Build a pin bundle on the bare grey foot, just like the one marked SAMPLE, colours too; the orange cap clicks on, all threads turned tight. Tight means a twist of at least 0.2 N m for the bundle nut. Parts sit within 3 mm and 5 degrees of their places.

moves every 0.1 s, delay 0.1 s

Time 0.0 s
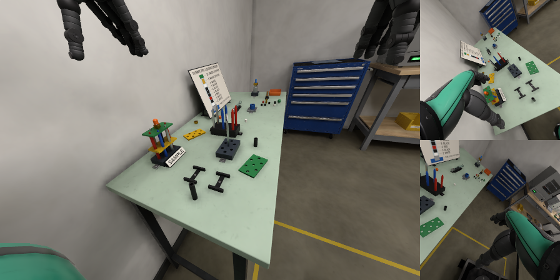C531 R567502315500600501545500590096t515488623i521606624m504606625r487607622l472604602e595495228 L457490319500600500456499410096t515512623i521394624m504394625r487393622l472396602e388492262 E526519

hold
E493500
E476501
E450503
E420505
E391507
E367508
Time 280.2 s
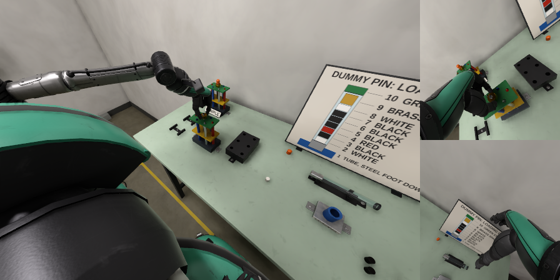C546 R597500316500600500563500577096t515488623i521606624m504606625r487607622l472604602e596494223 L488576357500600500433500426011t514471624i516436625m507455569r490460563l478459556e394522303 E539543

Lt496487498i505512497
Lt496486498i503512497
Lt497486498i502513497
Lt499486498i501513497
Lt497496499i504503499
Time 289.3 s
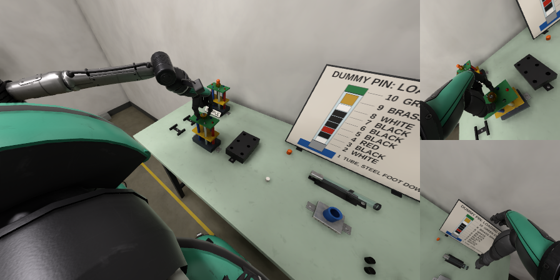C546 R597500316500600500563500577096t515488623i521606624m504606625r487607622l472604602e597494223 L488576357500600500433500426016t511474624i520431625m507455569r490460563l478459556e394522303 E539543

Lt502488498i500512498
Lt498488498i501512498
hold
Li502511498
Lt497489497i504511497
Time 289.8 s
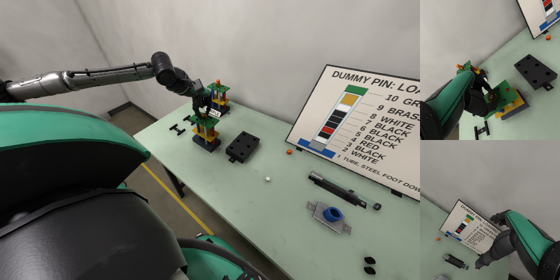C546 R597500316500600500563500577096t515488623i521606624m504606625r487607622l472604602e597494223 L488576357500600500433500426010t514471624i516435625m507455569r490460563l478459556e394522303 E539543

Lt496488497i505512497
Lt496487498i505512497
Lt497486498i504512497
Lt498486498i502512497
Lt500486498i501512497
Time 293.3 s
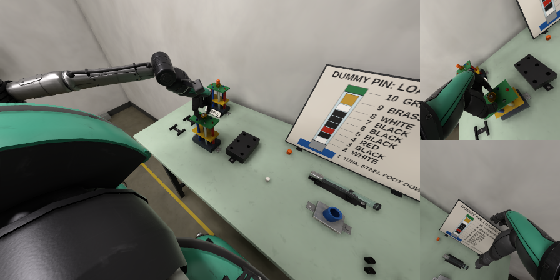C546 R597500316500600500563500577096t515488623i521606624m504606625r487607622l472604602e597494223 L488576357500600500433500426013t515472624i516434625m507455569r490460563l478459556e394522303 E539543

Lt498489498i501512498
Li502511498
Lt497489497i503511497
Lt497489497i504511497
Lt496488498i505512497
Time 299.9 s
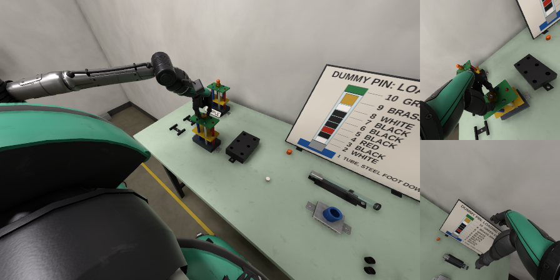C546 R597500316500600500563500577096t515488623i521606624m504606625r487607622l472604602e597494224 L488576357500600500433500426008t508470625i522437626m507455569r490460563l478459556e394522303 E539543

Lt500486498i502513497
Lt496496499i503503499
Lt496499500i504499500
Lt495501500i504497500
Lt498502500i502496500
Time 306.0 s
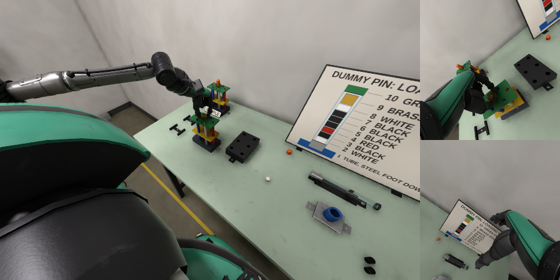C546 R597500316500600500563500577096t515488623i521606624m504606625r487607622l472604602e597494224 L488576357500600500433500426004t503467625i527440626m507455569r490460563l478459556e394522303 E539543

Lt495501499i505497499
Lt497502499
Lt502506500i498494500
Lt510508500i491492500
Lt515508500i486493500
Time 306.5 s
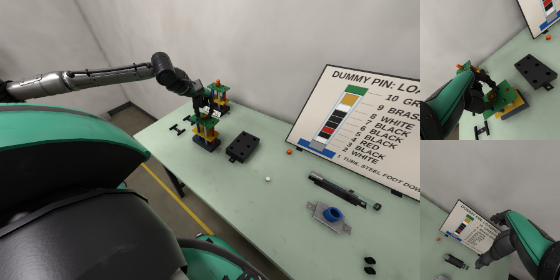C546 R597500316500600500563500577096t515488623i521606624m504606625r487607622l472604602e597494223 L488576357500600500433500426007t499468624i531438625m507455569r490460563l478459556e394522303 E539543

Lt513504500i488497500
Lt508498499i493503500
Lt503491499i498509499
L500500500t501487498i500512498
Lt498489498i501511498
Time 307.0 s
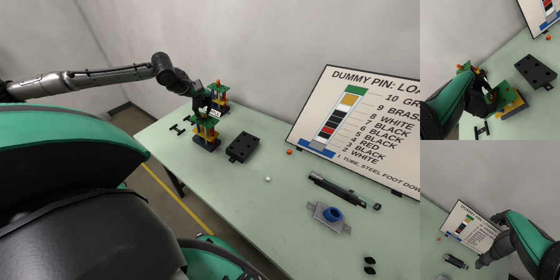C546 R597500316500600500563500577096t515488623i521606624m504606625r487607622l472604602e597494223 L488576357500600500433500426013t515472624i516434625m507455569r490460563l478459556e394522303 E539543

Li502511497
Lt497489497i503511497
Lt497489498i505511497
Lt496488498i505511497
Lt496487498i504512497
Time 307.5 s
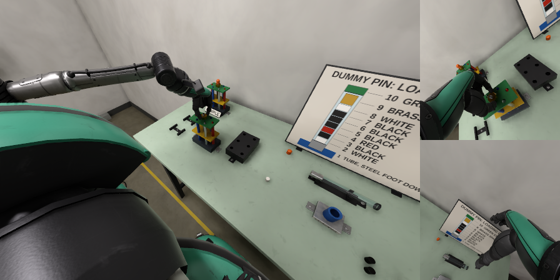C546 R597500316500600500563500577096t515488623i521606624m504606625r487607622l472604602e597494223 L488576357500600500433500426010t510470624i521437625m507455569r490460563l478459556e394522303 E539543

Lt497486498i503512497
Lt499486498i502513497
Lt500486498
Lt496497500i503502500
Lt495500500i504498500
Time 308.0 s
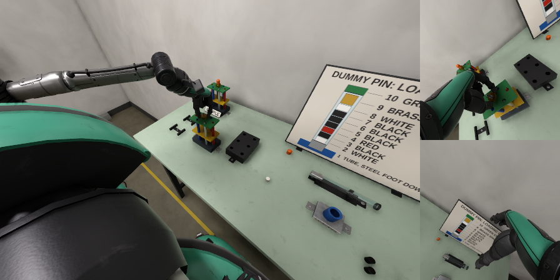C546 R597500316500600500563500577096t515488623i521606624m504606625r487607622l472604602e597494224 L488576357500600500433500426003t502466625i528441625m507455569r490460563l478459556e394522303 E539543

Lt496502500i504497500
Lt500504499i500495500
Lt507507500i493493500
Lt513508500i487492500
Lt514506500i486494500
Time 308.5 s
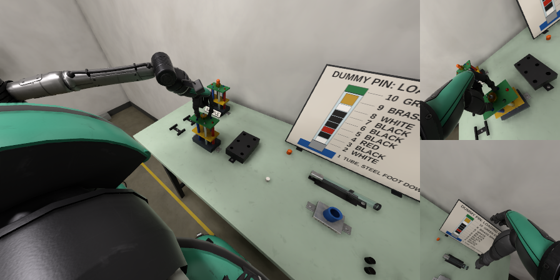C546 R597500316500600500563500577096t515488623i521606624m504606625r487607622l472604602e597494223 L488576357500600500433500426013t505473625i524433625m507455569r490460563l478459556e394522303 E539543

Lt510500499i491500499
Lt505493499i497507499
Lt502488498i500512498
Lt499488498i502512498
hold
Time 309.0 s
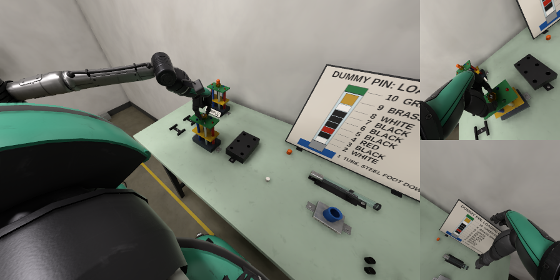C546 R597500316500600500563500577096t515488623i521606624m504606625r487607622l472604602e597494223 L488576357500600500433500426011t515471624i516435625m507455569r490460563l478459556e394522303 E539543

Lt498490497i503511497
Lt497489497i503511497
Lt496488497i504511497
Lt496487498i504512497
Lt497486498i504512497
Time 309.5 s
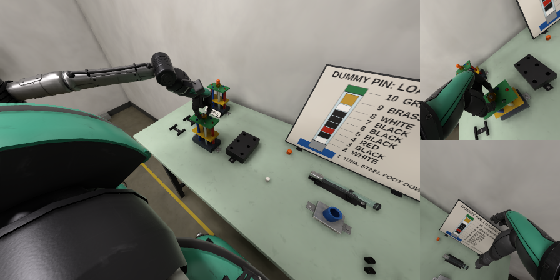C546 R597500316500600500563500577096t515488623i521606624m504606625r487607622l472604602e597494223 L488576357500600500433500426010t510470624i520437625m507455569r490460563l478459556e394522303 E539543

Lt498486498i503512497
Lt500486498i501512497
Lt496496500i503502500
Lt496499500i504499500
Lt495501499i505498500
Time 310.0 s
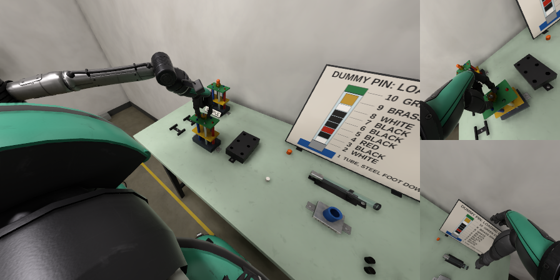C546 R597500316500600500563500577096t515488623i521606624m504606625r487607622l472604602e597494224 L488576357500600500433500426004t502467625i528441625m507455569r490460563l478459556e394522303 E539543

Lt498502499i502497500
Lt504506500i496494500
Lt511508500i489492500
Lt515507500i486493500
Lt512503500i489498500
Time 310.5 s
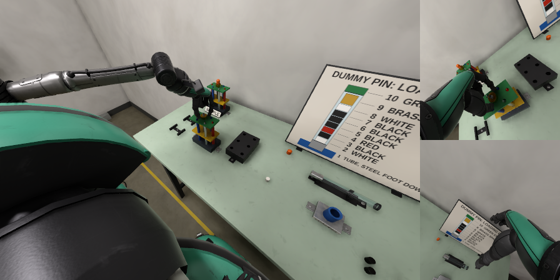C546 R597500316500600500563500577096t515488623i521606624m504606625r487607622l472604602e597494223 L488576357500600500433500426014t506473624i524433625m507455569r490460563l478459556e394522303 E539543

Lt506496499i494504499
Lt503490498i499510498
Lt501487498i501513498
Lt498489498
Li502510498
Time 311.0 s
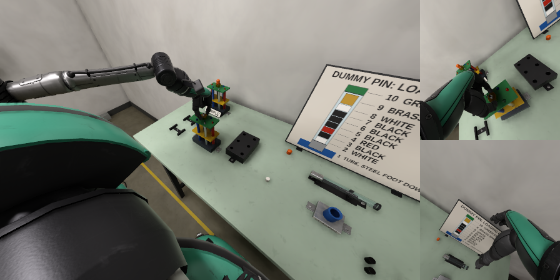C546 R597500316500600500563500577096t515488623i521606624m504606625r487607622l472604602e597494223 L488576357500600500433500426011t515471624i516435625m507455569r490460563l478459556e394522303 E539543

Lt497489498i503511497
Lt497489498i505511497
Lt496488498i505512497
Lt496486498i504512497
Lt498486498i503512497
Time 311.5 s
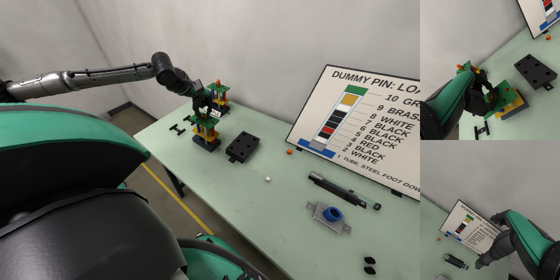C546 R597500316500600500563500577096t515488623i521606624m504606625r487607622l472604602e597494223 L488576357500600500433500426008t507470625i523438625m507455569r490460563l478459556e394522303 E539543

Lt499486498i501512497
Lt501486498i500512497
Lt496498500i503501500
Lt496501500i505498500
L500501501i504496500
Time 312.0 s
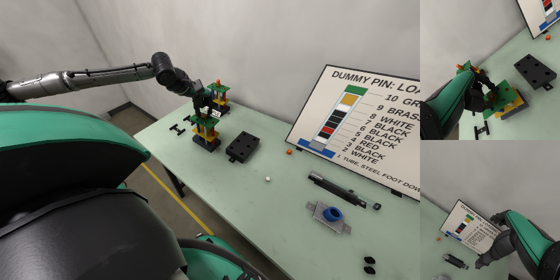C546 R597500316500600500563500577096t515488623i521606624m504606625r487607622l472604602e597494224 L488576357500600500433500426003t500466625i529442625m507455569r490460563l478459556e394522304 E539543

Lt501504499i499494500
Lt508507500i492492500
Lt514508500i487493500
Lt514506500i487495500
Lt509499499i492502499
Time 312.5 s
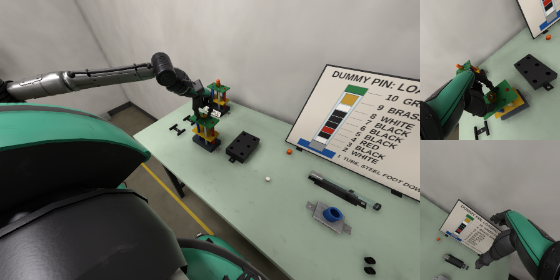C546 R597500316500600500563500577096t515488623i521606624m504606625r487607622l472604602e597494223 L488576357500600500433500426016t512475624i519431625m507455569r490460563l478459556e394522303 E539543

Lt504492498i497508498
Lt501488498i500513498
Lt498489498i501511498
Li502511498
Lt497490497i503510497
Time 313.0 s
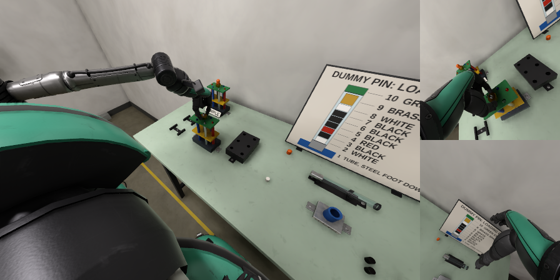C546 R597500316500600500563500577096t515488623i521606624m504606625r487607622l472604602e597494223 L488576357500600500433500426011t514471624i515436625m507455569r490460563l478459556e394522303 E539543

Lt497489497i504511497
Lt496488498i505511497
Lt496487498i505512497
Lt497486498i504512497
Lt499486498i503512497
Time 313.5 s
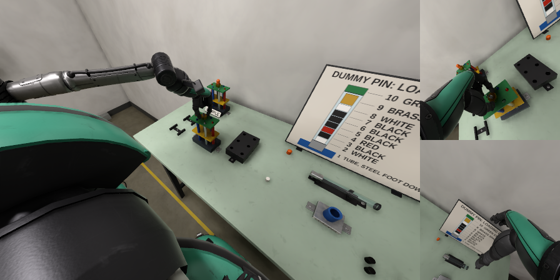C546 R597500316500600500563500577096t515488623i521606624m504606625r487607622l472604602e597494223 L488576357500600500433500426008t507469624i523438625m507455569r490460563l478459556e394522303 E539543

Lt501486498i501512497
Lt497497500i503502500
Lt496500500i504498500
Lt495501500i504497500
Lt499503499i501495500
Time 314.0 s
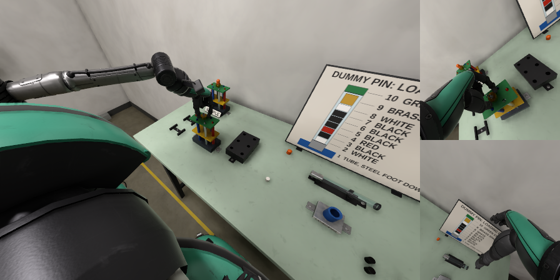C546 R597500316500600500563500577096t515488623i521606624m504606625r487607622l472604602e597494223 L488576357500600500433500426004t500467624i530440625m507455569r490460563l478459556e394522303 E539543

Lt505506499i494493500
Lt512508500i488492500
Lt514507500i486494500
Lt511502500i490499500
Lt506495499i495506499
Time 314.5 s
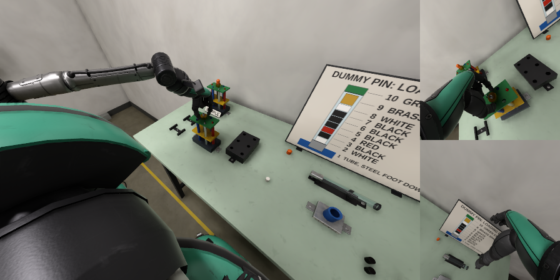C546 R597500316500600500563500577096t515488623i521606624m504606625r487607622l472604602e597494223 L488576357500600500433500426017t511475624i518431625m507455569r490460563l478459556e394522303 E539543

Lt503489498i500512498
Lt501487498i501513498
Lt499490498i502511498
Lt498490498i503510498
Lt497489498i504511497
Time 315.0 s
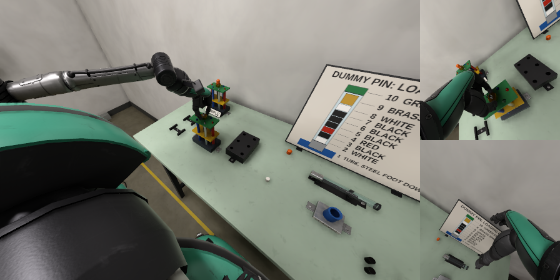C546 R597500316500600500563500577096t515488623i521606624m504606625r487607622l472604602e597494223 L488576357500600500433500426011t514471624i516435625m507455569r490460563l478459556e394522303 E539543

Lt496488498i504511497
Lt496487498i504512497
Lt497487498i504512497
Lt498486498i503513497
Lt500486498i502512497
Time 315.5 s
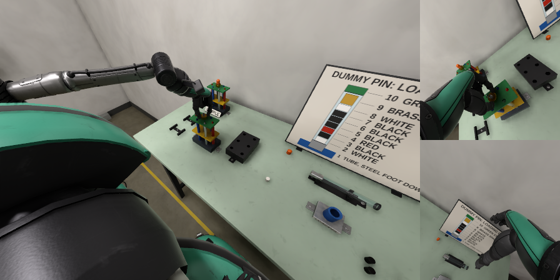C546 R597500316500600500563500577096t515488623i521606624m504606625r487607622l472604602e597494224 L488576357500600500433500426007t506469624i524438625m507455569r490460563l478459556e394522303 E539543

Li500512497
Lt497498500i504500500
Lt495501500i504497500
Lt497503500i503495500
Lt503506500i498493500
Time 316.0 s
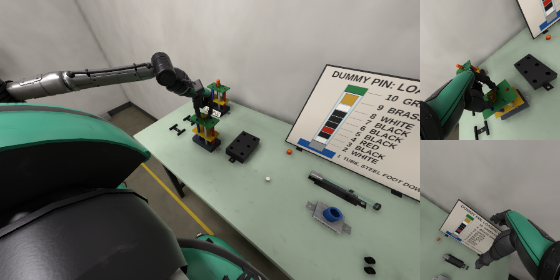C546 R597500316500600500563500577096t515488623i521606624m504606625r487607622l472604602e597494223 L488576357500600500433500426004t498467624i531440625m507455569r490460563l478459556e394522303 E539543

Lt510508500i491492500
Lt515507500i486493500
Lt513504500i488497500
Lt508498499i493503499
Lt503491498i498510498
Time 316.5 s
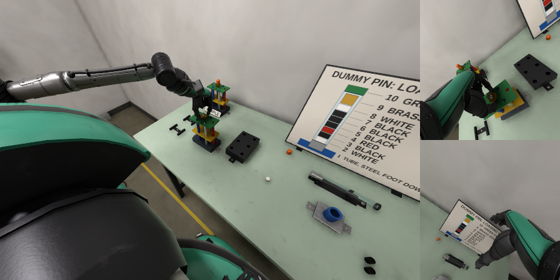C546 R597500316500600500563500577096t515488623i521606624m504606625r487607622l472604602e597494223 L488576357500600500433500426017t514475625i517431625m507455569r490460563l478459556e394522303 E539543

Lt501487498i500513498
Lt498489498i501511498
Li502511498
Lt497489497i504511497
Lt497489497i505511497
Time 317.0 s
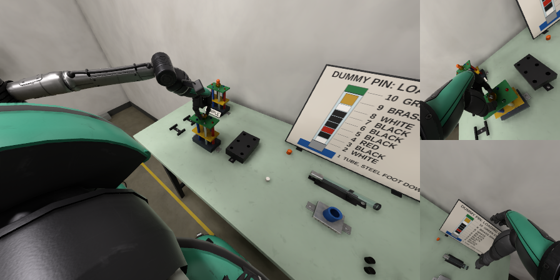C546 R597500316500600500563500577096t515488623i521606624m504606625r487607622l472604602e597494223 L488576357500600500433500426010t514471624i516435625m507455569r490460563l478459556e394522303 E539543

Lt496488498i505512497
Lt497487498i504512497
Lt498486498i503512497
Lt499486498i502512497
Lt501486498i500512497
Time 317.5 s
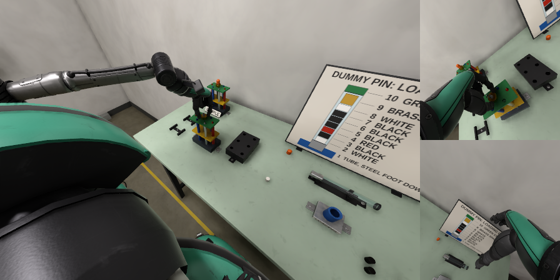C546 R597500316500600500563500577096t515488623i521606624m504606625r487607622l472604602e597494224 L488576357500600500433500426005t504468624i526440625m507455569r490460563l478459556e394522303 E539543

Lt497497500i503501500
Lt496500500i504498500
Lt496501500i504497500
Lt500504500i500495500
Lt506507500i493493500
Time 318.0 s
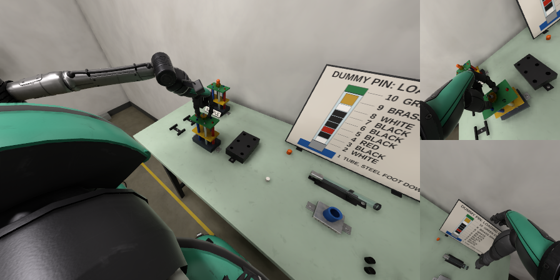C546 R597500316500600500563500577096t515488623i521606624m504606625r487607622l472604602e597494223 L488576357500600500433500426005t498467624i531439625m507455569r490460563l478459556e394522303 E539543

Lt513508500i487492500
Lt514506499i486494500
Lt510501499i491500500
Lt505494499i497507499
Lt502488498i500512498
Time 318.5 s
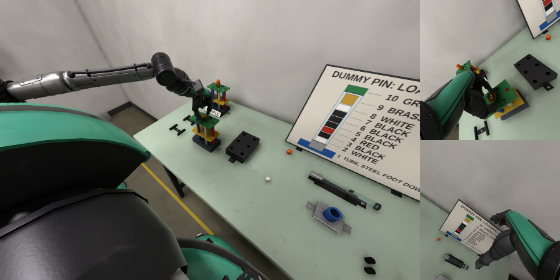C546 R597500316500600500563500577096t515488623i521606624m504606625r487607622l472604602e597494223 L488576357500600500433500426016t514474624i516432625m507455569r490460563l478459556e394522303 E539543

Lt499488498i501512497
Li502511498
Lt498490498
Lt497489497i504511497
Lt496488498i504512497
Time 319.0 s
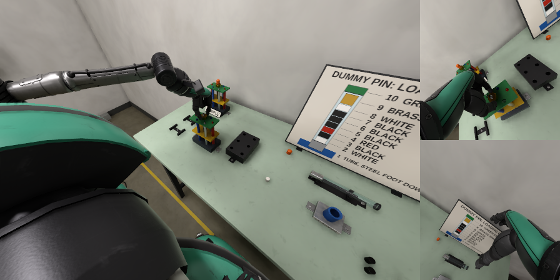C546 R597500316500600500563500577096t515488623i521606624m504606625r487607622l472604602e597494223 L488576357500600500433500426010t513471624i516435626m507455569r490460563l478459556e394522303 E539543

Lt496487498i505512497
Lt497486498i504512497
Lt498486498i503513497
Lt500486498
Lt497497500i503502500
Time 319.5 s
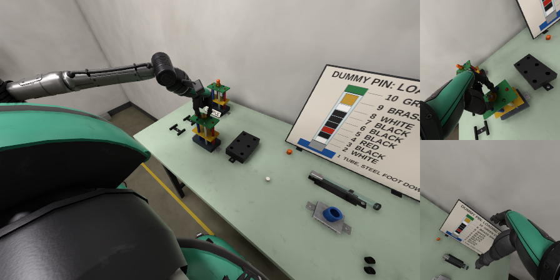C546 R597500316500600500563500577096t515488623i521606624m504606625r487607622l472604602e597494224 L488576357500600500433500426004t503467624i526440626m507455569r490460563l478459556e394522304 E539543

Lt497499500i504500500
Lt496501500i505498500
Lt498503500i502496500
Lt504506500i496493500
Lt511508500i489492500
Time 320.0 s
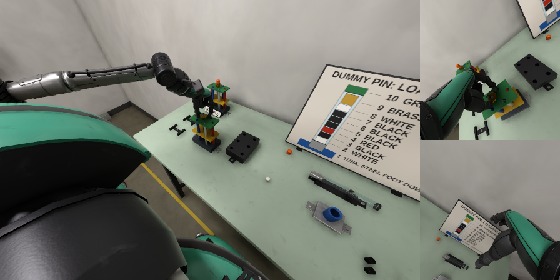C546 R597500316500600500563500577096t515488623i521606624m504606625r487607622l472604602e597494223 L488576357500600500433500426006t498468624i531438626m507455569r490460563l478459556e394522303 E539543

Lt515507500i486494500
Lt512503499i489498499
Lt507496499i495504499
Lt503490498i499510498
Lt501487498i501513498
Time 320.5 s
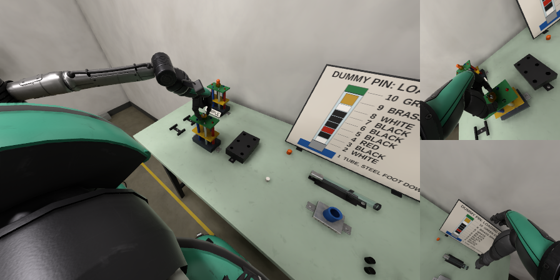C546 R597500316500600500563500577096t515488623i521606624m504606625r487607622l472604602e597494223 L488576357500600500433500426013t515473624i516434625m507455569r490460563l478459556e394522303 E539543

Lt498489498
Li502511498
Lt497489497i503511497
Lt496489498i504511497
Lt496488498i505512497
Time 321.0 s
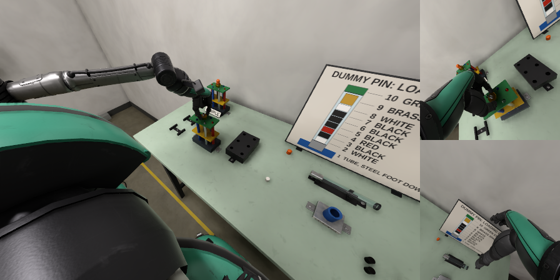C546 R597500316500600500563500577096t515488623i521606624m504606625r487607622l472604602e596494223 L488576357500600500433500426010t513471624i517436626m507455569r490460563l478459556e394522303 E539543

Lt496486498i505512497
Lt497486498i504513497
Lt498486498
Lt500486498i499512497
Lt496498500i502501500
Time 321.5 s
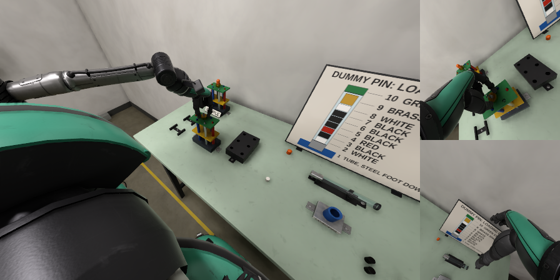C546 R597500316500600500563500577096t515488623i521606624m504606625r487607622l472604602e597494224 L488576357500600500433500426004t503467624i527441625m507455569r490460563l478459556e394522304 E539543

Lt496501500i505498500
Lt497502500i504496500
L500501500t501505500i499494500
Lt508508500i492492500
Lt514508500i487493500
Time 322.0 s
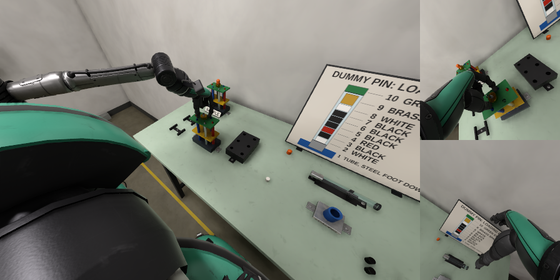C546 R597500316500600500563500577096t515488623i521606624m504606625r487607622l472604602e597494223 L488577357500600500433500426008t500469625i530437625m507455569r490460563l478459556e394522303 E539543

Lt514506500i487495500
Lt509499499i492502499
Lt504492498i497508498
Lt502487498i501513498
Lt499489498i502512498
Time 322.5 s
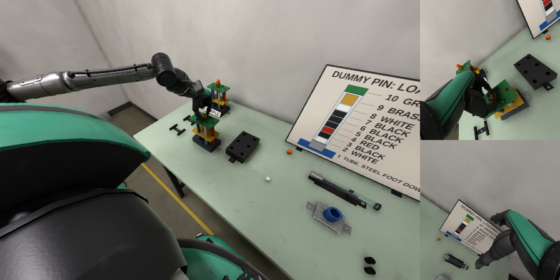C546 R597500316500600500563500577096t515488623i521606624m504606625r487607622l472604602e597494223 L488577357500600500433500426012t515472624i515434625m507455569r490460563l478459556e394522303 E539543

Lt498490498
Lt497490497i502511497
Lt496489497i503511497
Lt496488498i504511497
Lt496487498i505512497
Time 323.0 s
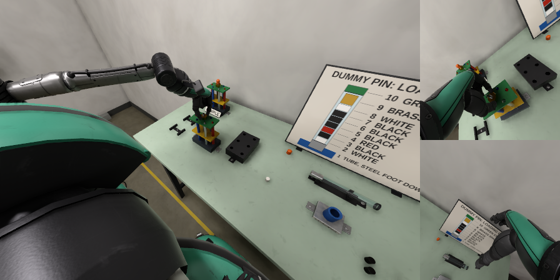C546 R597500316500600500563500577096t515488623i521606624m504606625r487607622l472604602e597494223 L488577357500600500433500426010t511471624i518436625m507455569r490460563l478459556e394522303 E539543

Lt497486498i504513497
Lt498486498i503513497
Lt500486498
Lt496497500i503502500
Lt496500500i504499500
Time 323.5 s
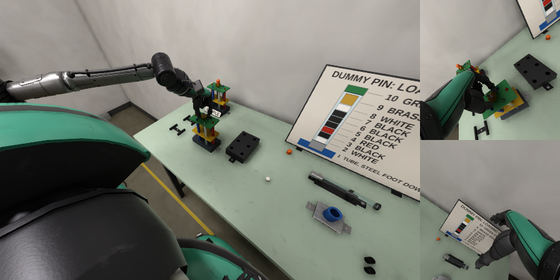C546 R597500316500600500563500577096t515488623i521606624m504606625r487607622l472604602e597494224 L488576357500600500433500426003t503466624i528441625m507455569r490460563l478459556e394522303 E539543

Lt495501500i504497500
Lt499503500i501496500
L500500500t506506500i495493500
Lt512508500i488492500
Lt515507499i486494500
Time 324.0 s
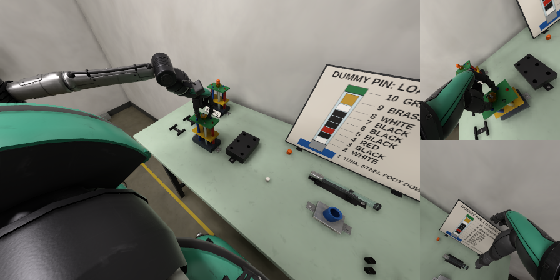C546 R597500316500600500563500577096t515488623i521606624m504606625r487607622l472604602e597494223 L488577357500600500433500426010t502470625i528435625m507455569r490460563l478459556e394522303 E539543

Lt511502499i490499500
Lt506495499i496506499
Lt502489498i499511498
Lt501488498i501512498
Lt498489498i501511498
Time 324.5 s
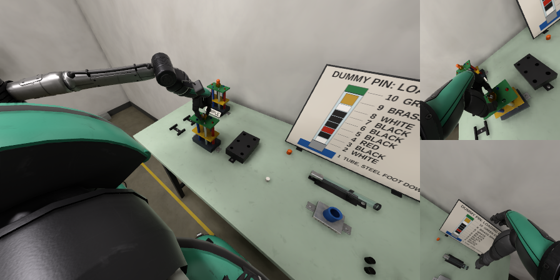C546 R597500316500600500563500577096t515488623i521606624m504606625r487607622l472604602e597494223 L488577357500600500433500426011t515471624i515435625m507455569r490460563l478459556e394522303 E539543

Li503511497
Lt497489498i504511497
Lt496488497i504511496
Lt496487497i504512496
Lt497486498i504512497
Lt498486498i503512497
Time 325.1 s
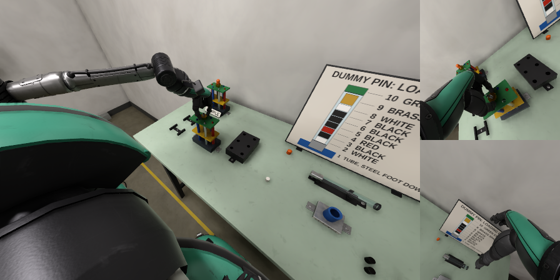C546 R597500316500600500563500577096t515488623i521606624m504606625r487607622l472604602e597494223 L488577357500600500433500426009t509470624i521437625m507455569r490460563l478459556e394522303 E539543

Lt499486498i501512497
Lt501486498i500512497
Lt496498500i504500500
Lt495501500i505497500
Lt497503499i503495500
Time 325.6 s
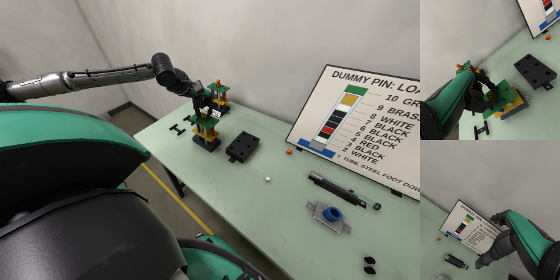C546 R597500316500600500563500577096t515488623i521606624m504606625r487607622l472604602e597494224 L488577357500600500433500426003t501466625i529441625m507455569r490460563l478459556e394522303 E539543

Lt502505499i497494500
Lt509508500i490493500
Lt514508500i486493500
Lt513504500i488497500
Lt508498499i493503499
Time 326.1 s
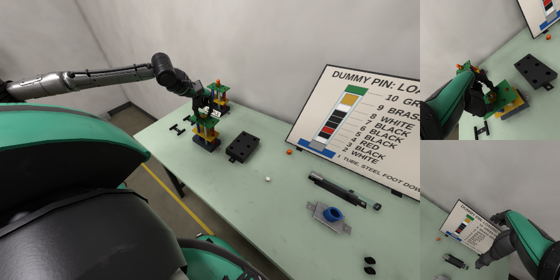C546 R597500316500600500563500577096t515488623i521606624m504606625r487607622l472604602e597494223 L488577357500600500433500426016t510475624i520431625m507455569r490460563l478459556e394522303 E539543

Lt503491499i498509499
Lt502487498i501512498
Lt499489498i502511498
Lt498490498
Lt497490497i503511497
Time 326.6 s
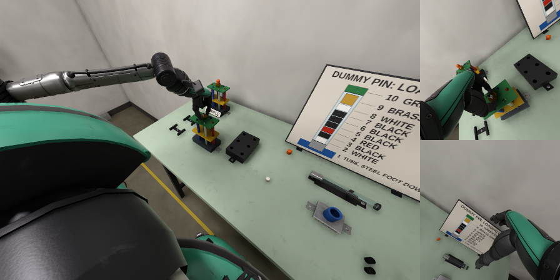C546 R597500316500600500563500577096t515488623i521606624m504606625r487607622l472604602e597494223 L488577357500600500433500426010t514471624i516435625m507455569r490460563l478459556e394522303 E539543

Lt497489497i504511497
Lt496488498i505512497
Lt496487498i504512497
Lt497486498i503513497
Lt499486498i502513497
